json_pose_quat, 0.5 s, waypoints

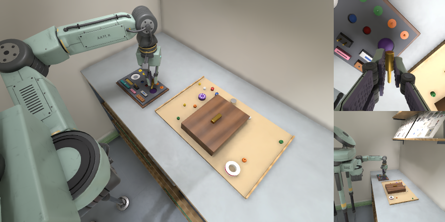R 573 283 96, 0 0 -100, 74 -68 0, 12. Base. Camera 330 -181 587, 32 48 -81, 81 -59 -3
{"arm": {"position": [0.573, 0.283, 0.096], "rotation": [0.002, 0.915, 0.403, 0.000], "gripper": 0.012}, "base": [0.000, 0.000, 0.000]}

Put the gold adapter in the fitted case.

{"arm": {"position": [0.535, 0.374, 0.083], "rotation": [0.002, 0.780, 0.626, -0.001], "gripper": 0.000}}
